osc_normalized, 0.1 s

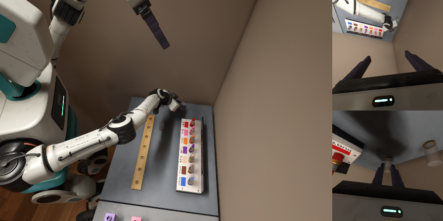R 706 108 40, 68 20 -71, -28 96 0, 24. L 533 39 550, 50 0 -87, 0 100 0, 128. Base. Camera 383 -514 858, 21 58 -79, 96 -28 5

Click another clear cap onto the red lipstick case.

[-0.001, -0.006, 0.007, 0.000, 0.000, 0.000, 1.00, 0.000, 0.000, 0.000, 0.000, 0.000, 0.000, -1.00, 0.000, 0.000, 0.000]
